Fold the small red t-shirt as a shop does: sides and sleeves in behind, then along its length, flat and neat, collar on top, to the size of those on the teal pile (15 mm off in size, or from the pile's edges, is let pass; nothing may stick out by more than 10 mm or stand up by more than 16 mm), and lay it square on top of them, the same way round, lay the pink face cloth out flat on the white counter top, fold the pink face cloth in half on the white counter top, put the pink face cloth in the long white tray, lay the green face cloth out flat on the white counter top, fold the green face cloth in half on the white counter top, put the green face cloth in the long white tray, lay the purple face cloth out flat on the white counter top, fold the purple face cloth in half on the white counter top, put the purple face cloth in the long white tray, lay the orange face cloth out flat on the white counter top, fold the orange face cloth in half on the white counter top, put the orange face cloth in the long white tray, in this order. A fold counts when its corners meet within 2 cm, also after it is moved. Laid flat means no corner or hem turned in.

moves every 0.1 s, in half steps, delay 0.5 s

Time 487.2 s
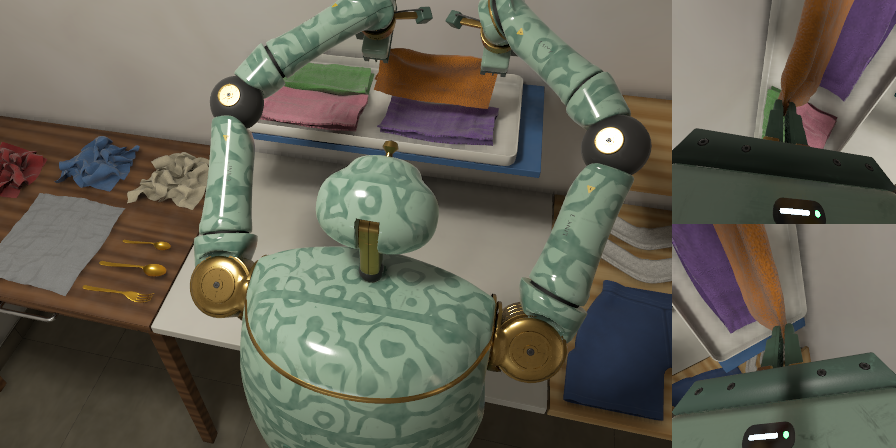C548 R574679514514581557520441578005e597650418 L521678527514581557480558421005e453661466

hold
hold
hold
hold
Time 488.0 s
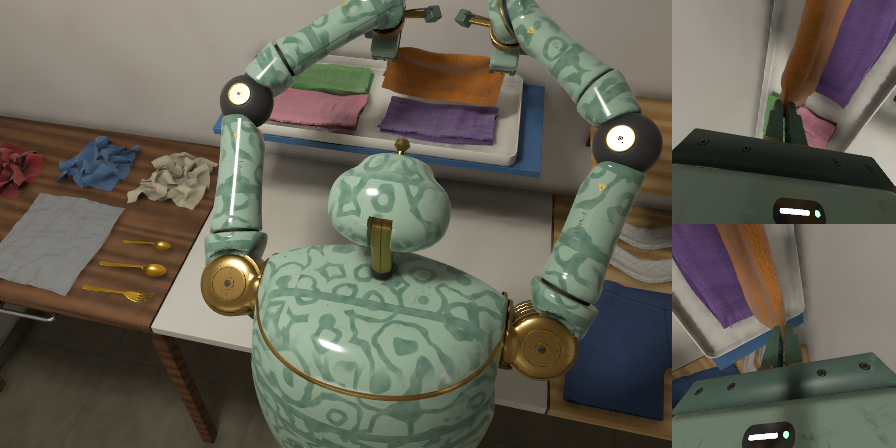C548 R576679514514581557520441578005e599650418 L523678527514581557480558421005e455661466

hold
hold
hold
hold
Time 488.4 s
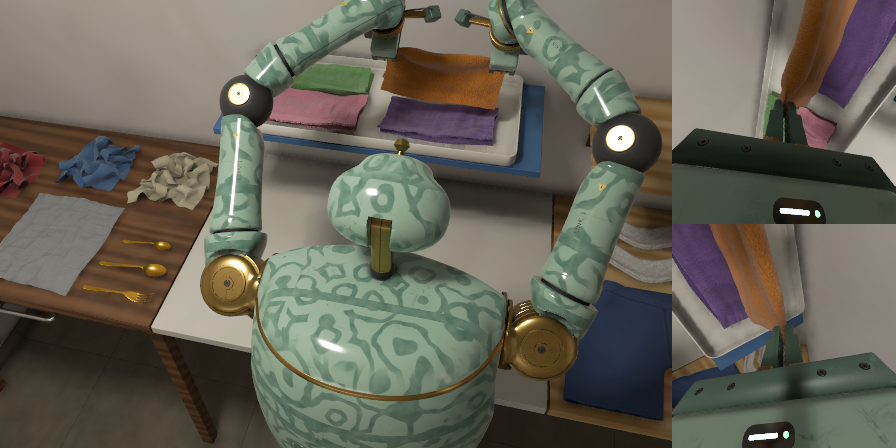C548 R576679514514581557520441578005e599650418 L523678527514581557480558421005e455661466

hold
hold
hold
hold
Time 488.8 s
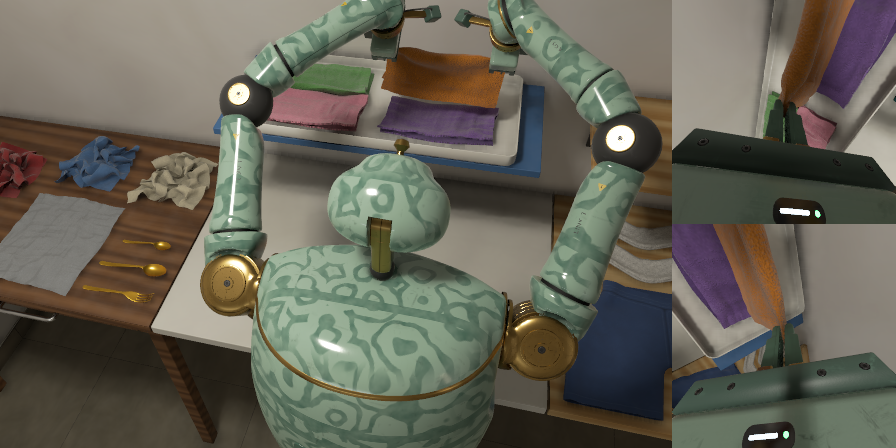C548 R576679514514581557520441578005e599650418 L523678527514581557480558421005e455661466

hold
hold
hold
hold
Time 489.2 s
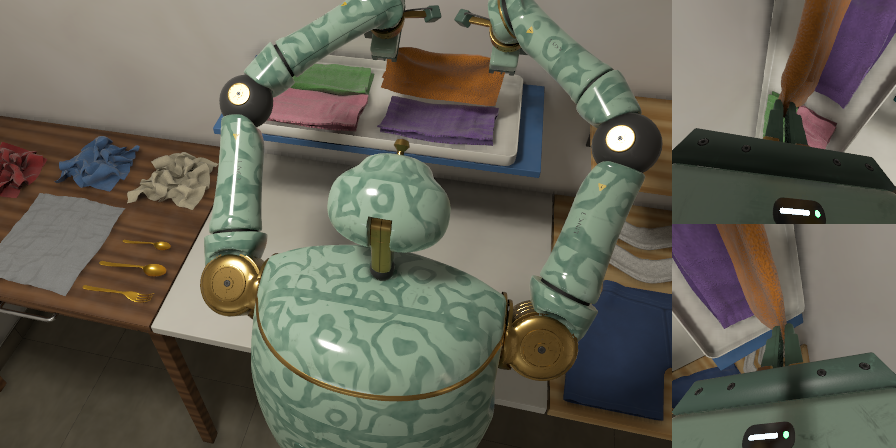C548 R576679514514581557520441578005e599650418 L523678527514581557480558421005e455661466

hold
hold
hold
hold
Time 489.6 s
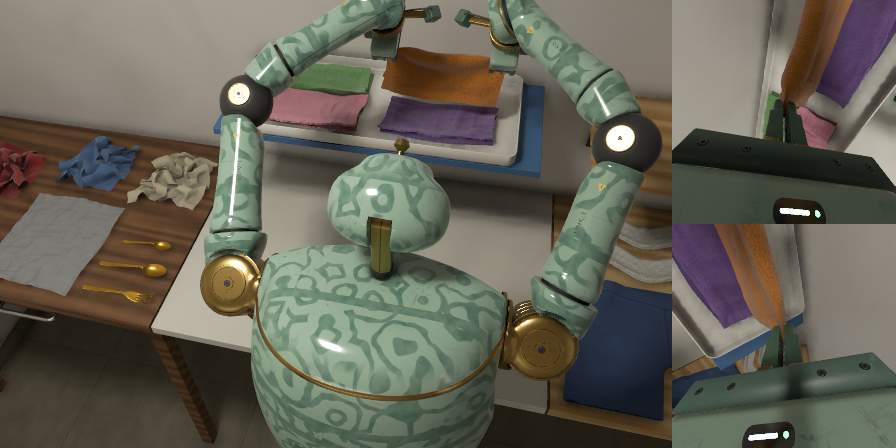C548 R576679514514581557520441578005e599650418 L523678527514581557480558421005e455661466

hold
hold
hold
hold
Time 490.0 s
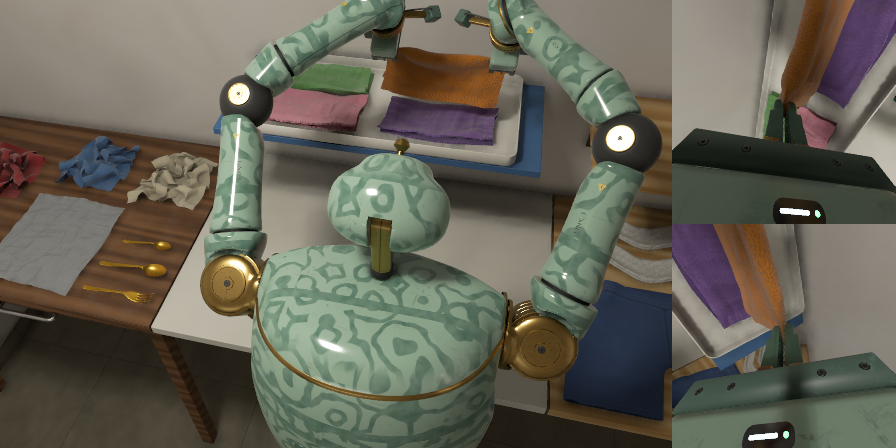C548 R576679514514581557520441578005e599650418 L523678527514581557480558421005e455661466

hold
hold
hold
R505500518507500498500 L506502521507500498500
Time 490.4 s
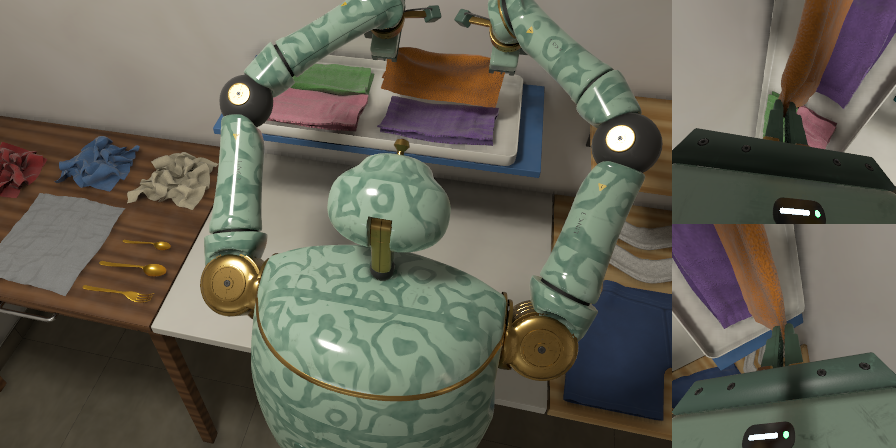C548 R576679514514581557520441578005e599650418 L523678527514581557480558421005e455661466

R511504539514500496500 L515508542514500496500
R516510553516500496500 L519514554516500494500
R517512553516500496500 L519516554516500494500
R517512549516500496500 L517516549516500496500
R515512546516500496500 L515516546516500496500
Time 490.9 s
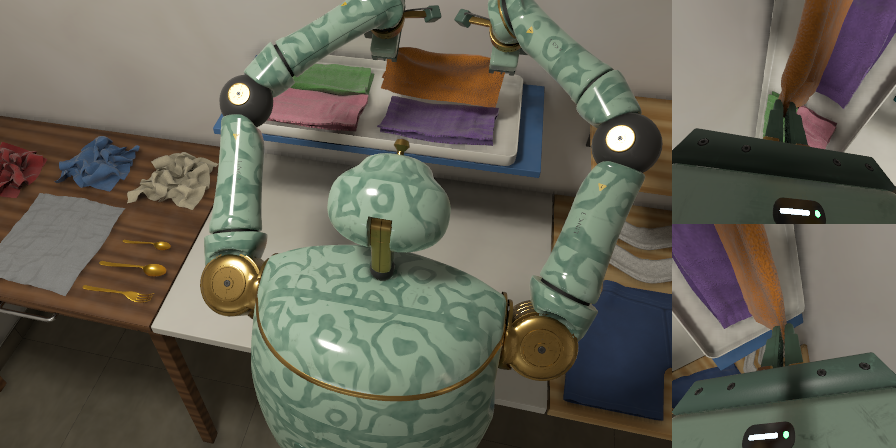C548 R576679514514581557520441578005e598651419 L523677527514581557480559422005e455661467

R517516547516500496500 L515520546516500496500
R517520547514500496500 L517524549516500496500
R517522547514500496500 L517526549516500496500
R515520546516500496500 L515526546514500494500
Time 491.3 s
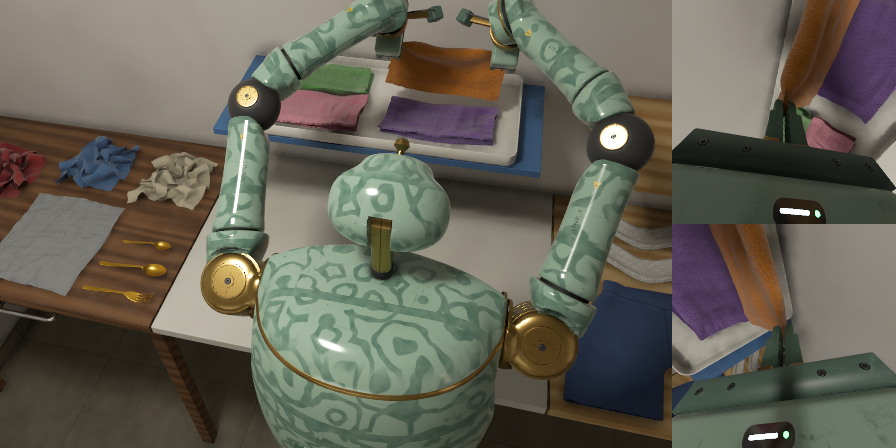C548 R579681525516574565518433572005e598655424 L527681538517574565482567428005e459666470

R515520548516500496500 L513522548516500494500
R513516548514500496500 L513520548516500496500
R510512543509502497500 L511514541
R507506531 L507508531
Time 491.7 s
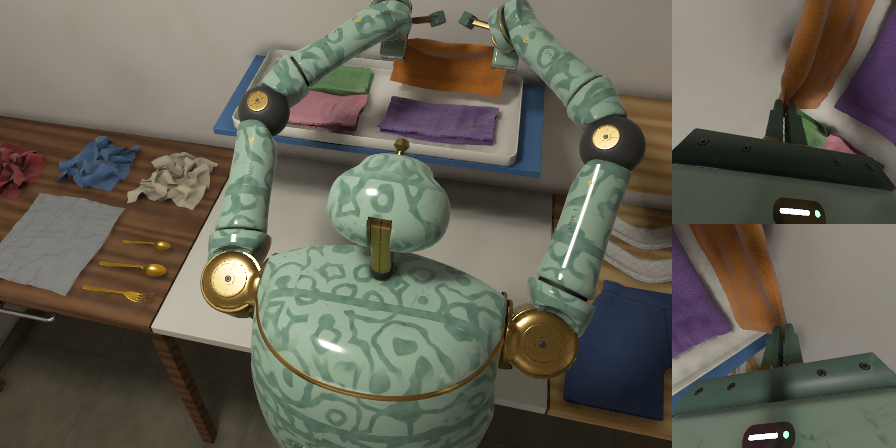C548 R582685535518567572517426565004e598660428 L530685548518567572483574435005e462672472

R504500516
R501498502 L499498502
R499502496 L499502496502498499500
R498510493 L497510495
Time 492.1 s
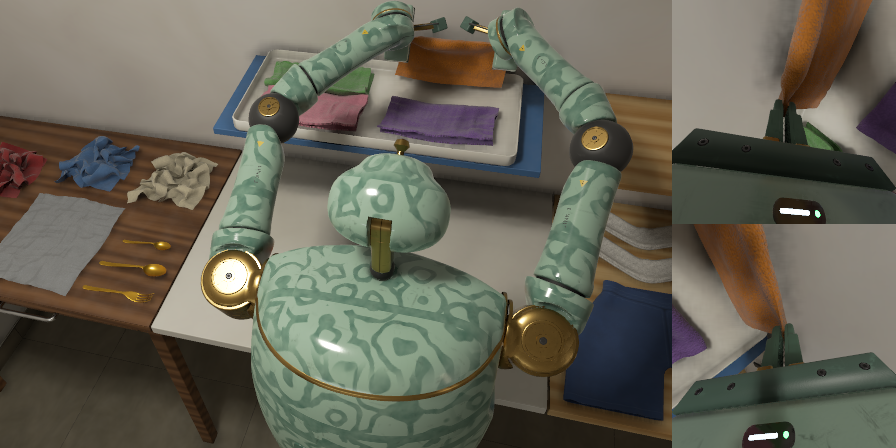C548 R585689545520560578515420558004e595666434 L533690558520559578485580443005e467677473

R498514491 L498514493500500500500
R497514489 L497512489e484496504
R496510484498500501500 L496510484496500501500e487494500
R496510480495500503500 L496510480494500500500e485492500
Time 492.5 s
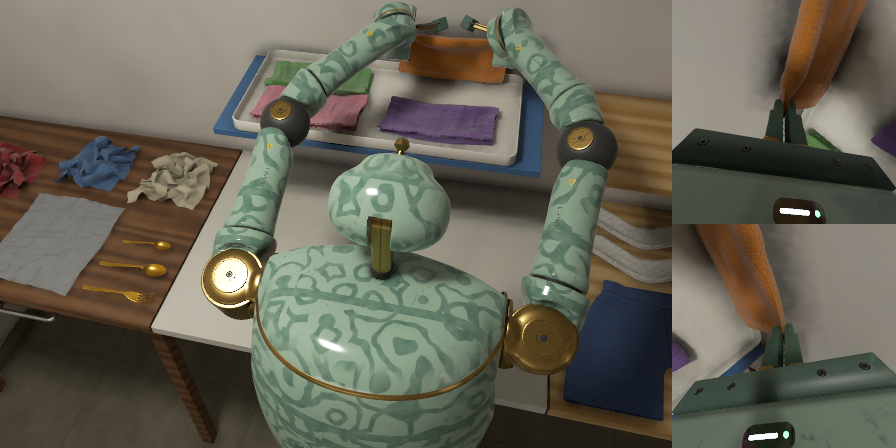C548 R586690548520559578515419557004e594668435 L534691561520559578485581443005e469678473

R494512477493500502500 L494510477493500502500e485498502
R493514475494500500500 L492512477495500503500e480498503
R493514473494500500500 L493512475495500503500
R493514473493500502500 L493512475493500502500
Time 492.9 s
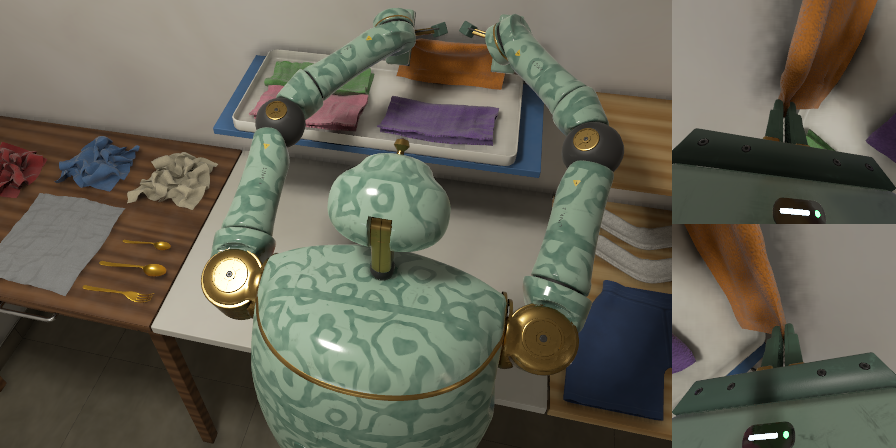C548 R586693546520559578515419557004e597667434 L534694560520559578485581443005e466678474

R492516472493500502500 L493512473493500502500
R493518473493500502500 L495514475493500502500
R493518475493500502500 L495516475493500502500
R493518475493500502500 L495516475491500502500
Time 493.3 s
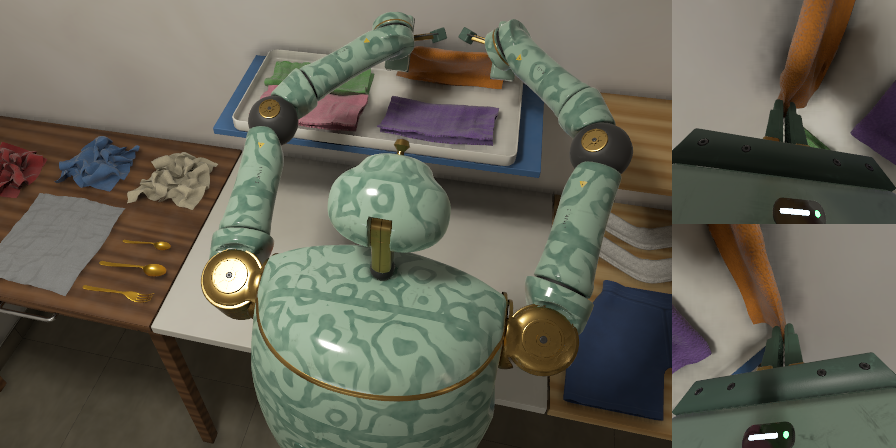C548 R585696542520563575516422561004e599666432 L532697556519563575484578439005e462677474

R493518475491500502500 L494516477491500502500
R495518475491500503500 L494516477491500502500
R494520477491500503500 L494518477491500502500
R494522479491500502500 L494520477491500502500
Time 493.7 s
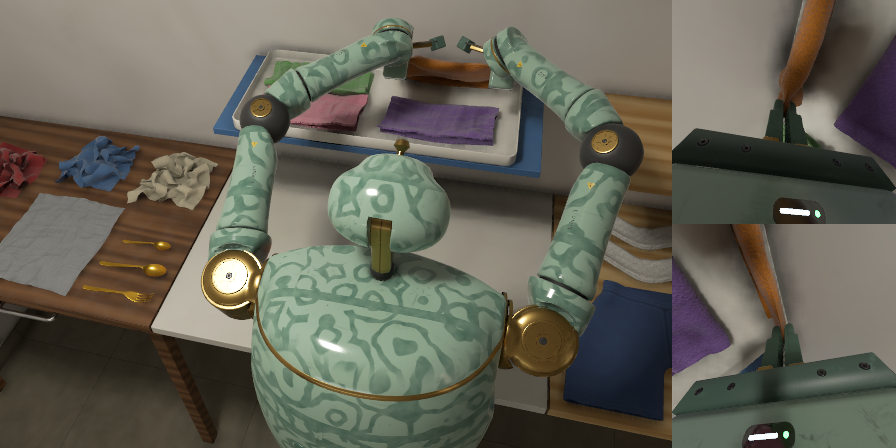C548 R583700536519567572517425565004e602665429 L531700550518567572483575435005e459677475

R494524479491500502500 L494520479491500503500
R494522479491500502500 L495520482493500504500
R496524480491500502500 L497522482493500502500
R495522482493500502500 L496522484494500500500
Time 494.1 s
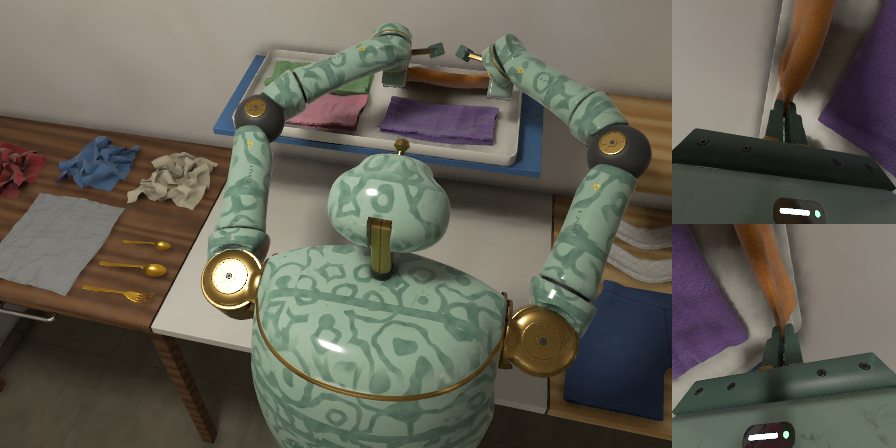C548 R582704532518571568518430569005e604664428 L530704546518571568483571431005e457677475

R497516489 L495514488
L497504495498500501500
hold
hold
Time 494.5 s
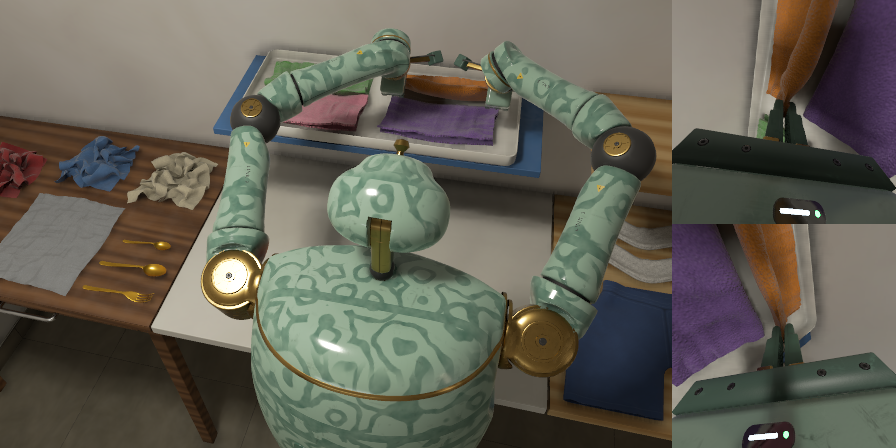C548 R581709528517575564519434573005e605665427 L529708542516575564481567428005e455678475

hold
hold
R497498497
hold
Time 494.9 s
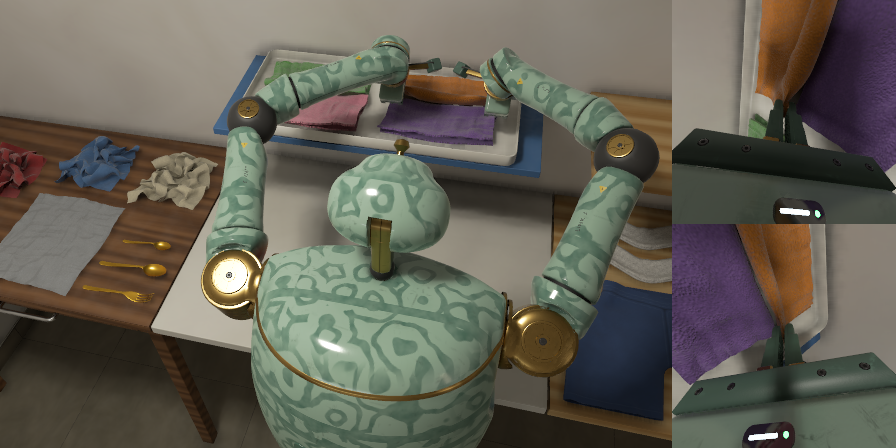C548 R580712526516576562519436574005e606665427 L528711540516576563481565426005e454679476

hold
hold
R501500502 L501502502
R502502507500500500510 L502506507500500500510
R502500509 L502502509500500500509
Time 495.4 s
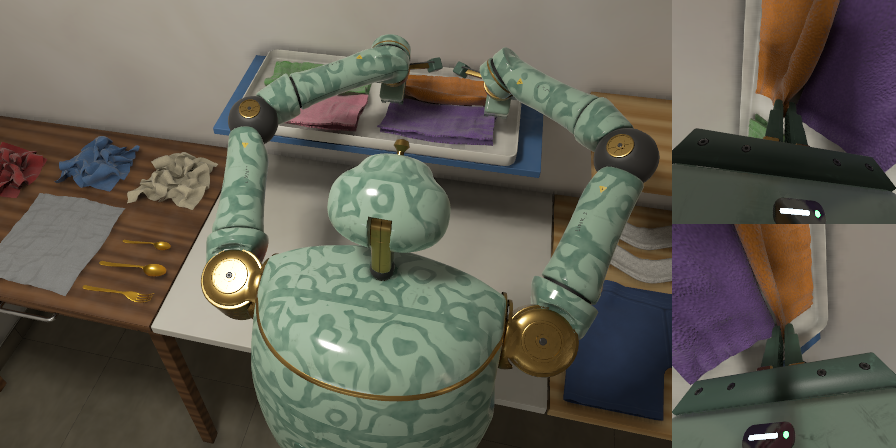C548 R580712526516576562519436574005e606665427 L529711540516576563481565426005e454678476

R502496509500500500506 L502494509500500500512
R501490504 L501488504
R501488498 L500488500
R498482491 L498484491
R496478484 L497478482
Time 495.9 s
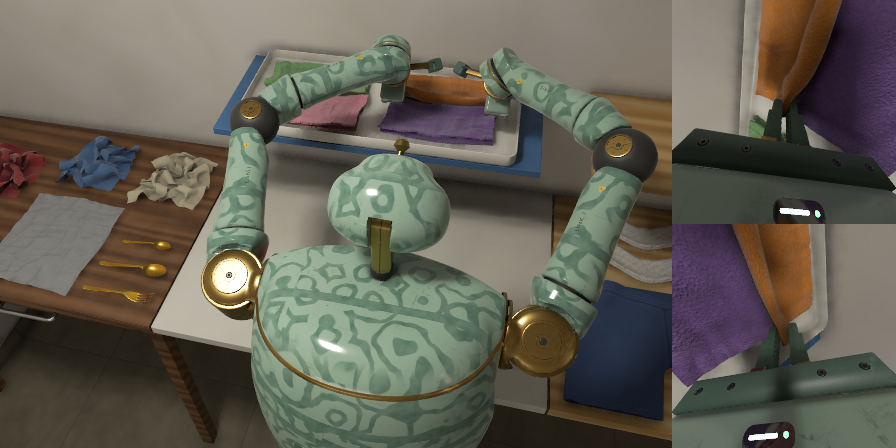C548 R581712527516576562519436574015e605666428 L529712542516576563481565426014e455679476

R493470475 L493470475
R493464469499500502510 L490464470498500499510
R495462461491498508500 L486462462489502497500
R497464453483498514515 L480464456480502496515
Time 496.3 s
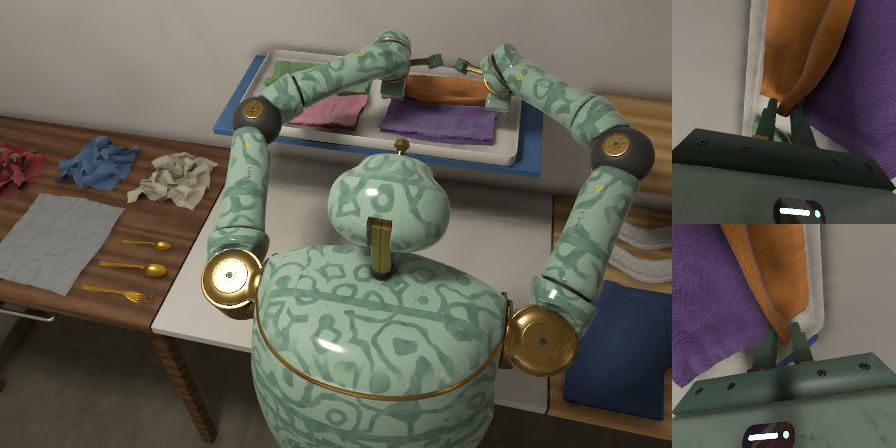C548 R581710527516576562519436574020e605665428 L529709542516576563481565426020e456678476

R500460446478498518500 L471460450472502496500e475466484
R497454439475498520500 L469456445468502495500
R499456439477498520500 L470456445469504493500
R498464449480498517500 L475464451473504494500
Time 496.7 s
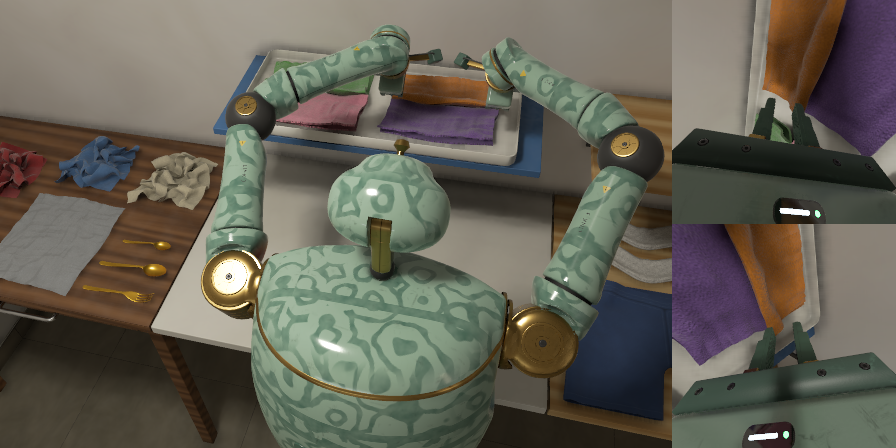C548 R580703521514578561520437575030e606661423 L527703536517578560482563424030e453674474

R500480471486498511500 L485480473
R499492489 L495492490494500500500
hold
hold
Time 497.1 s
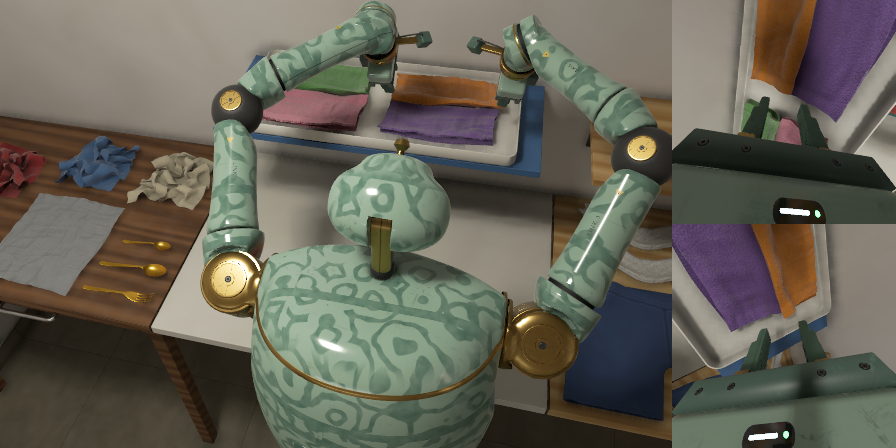C548 R580694510502588548527453584040e609657418 L521694525521588543483547413040e448668471

R505498470499500502512 L482500476498500499512
R507498442499500502528 L466498452498500499529
R510498419499500502500 L457496435499500498500
R507500412499500504520e545496434 L453498426497500497519
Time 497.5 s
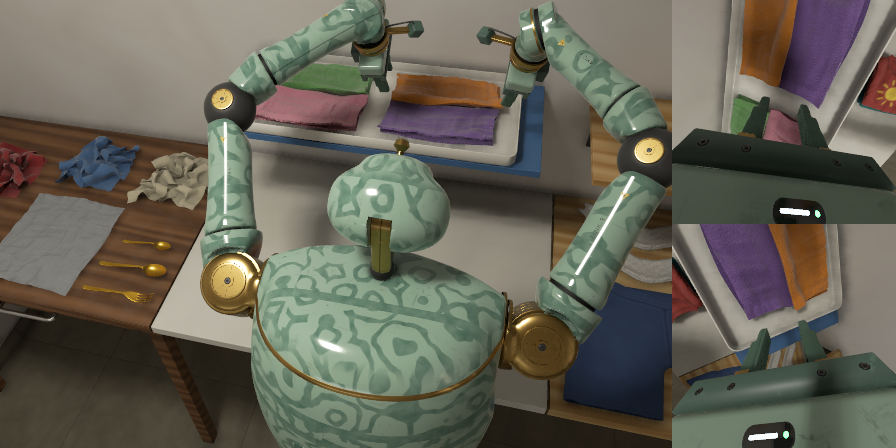C548 R580692506498590543528460587040e609657417 L520692522523590537483541410040e446667470

R510504409497500503500 L450502422
R512506405497500503520 L446506421496500499521
R512508403496500505500 L446508421494502498500
R512512403e551536442 L446510421494502498500
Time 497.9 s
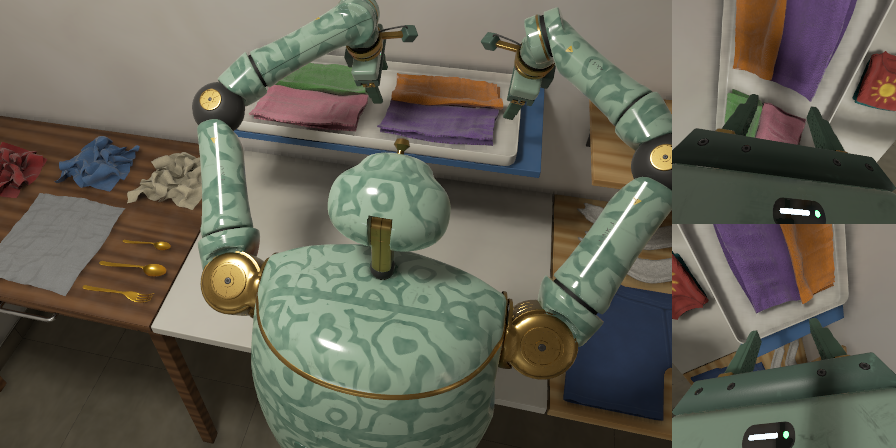C548 R581692496497590542528460587068e615656409 L514692514523590536483540410069e438666469

R510514409495498503500e550548452 L450514424494500498500
R511518416494498505500e545550455 L452518429
R510520424e537548459 L456520437494500498500
R510518432497500503500e532544464 L460518444
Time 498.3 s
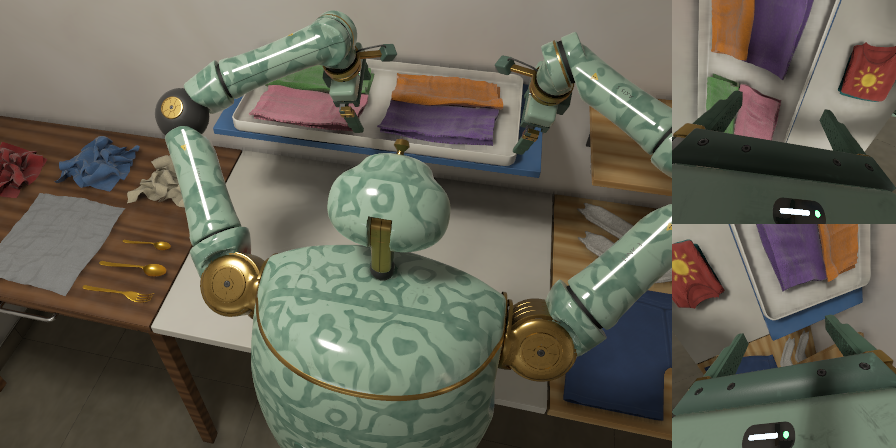C548 R583693477494591542530462588108e625658395 L503693498525591533483538409109e422665463

R509518442497500503500 L466518452496502499500
R507516454 L474516461496502499500
R504512472498500501500 L484510476
hold
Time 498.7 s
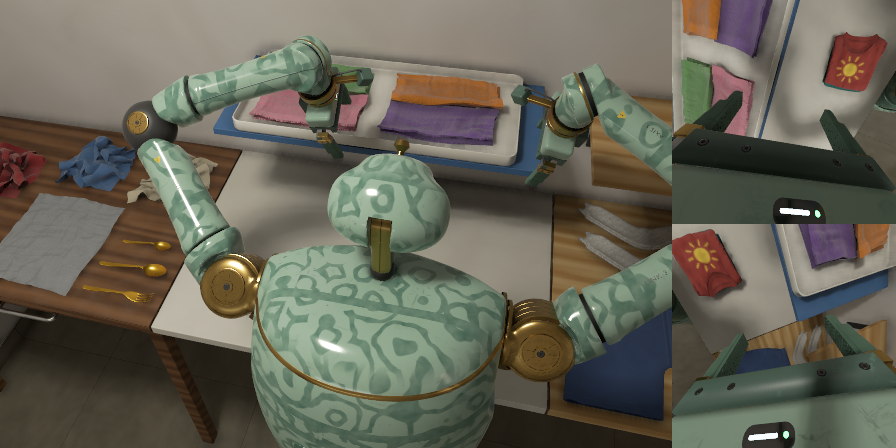C548 R585696460491591540530464589108e635668385 L494696484527591531484536408109e410667457

hold
hold
hold
R501498498
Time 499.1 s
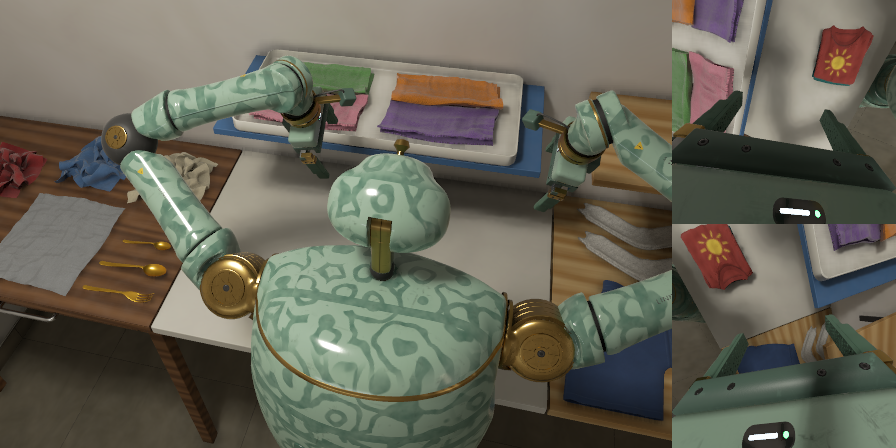C548 R587699450490592539530466589108e639674379 L488699476528592529484534407109e403669454

hold
hold
hold
hold
